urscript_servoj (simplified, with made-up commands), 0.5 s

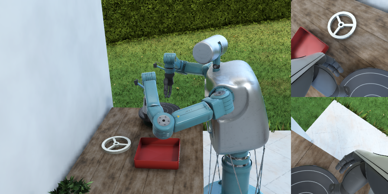R joints 91 45 -53 129 -81 112 2, 426 -150 115, 12 66 -74, -12 -73 -67, 39, tips 15 19 124, 23 74 125, 6 74 125. L joints 92 36 -54 113 92 -115 155, 473 119 116, -11 -66 -74, -13 -73 67, 39, tips 15 -20 124, 24 -74 125, 6 -74 125. Torso joints 161. Base. Camera 208 1507 800, 19 -90 -38, -98 -18 -6
right: servoj([1.5966, 0.7924, -0.9182, 2.2527, -1.4111, 1.9584, 0.0420])
right: rq_move(150)
right: set_thumb([0.015, 0.019, 0.124])
right: set_index([0.023, 0.074, 0.125])
right: set_middle([0.006, 0.074, 0.125])
left: servoj([1.6026, 0.6227, -0.9420, 1.9750, 1.6094, -2.0117, 2.7088])
left: rq_move(151)
left: set_thumb([0.015, -0.020, 0.124])
left: set_index([0.024, -0.074, 0.125])
left: set_middle([0.006, -0.074, 0.125])
set_torso([0.161])
set_base([0.000, 0.000, 0.0000])

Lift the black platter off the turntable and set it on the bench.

right: servoj([1.5955, 0.8091, -0.9708, 2.2585, -1.4354, 1.9162, 0.0297])
right: rq_move(149)
left: servoj([1.5992, 0.6432, -0.9869, 1.9870, 1.5974, -1.9655, 2.7006])
left: rq_move(150)
left: set_thumb([0.015, -0.019, 0.124])
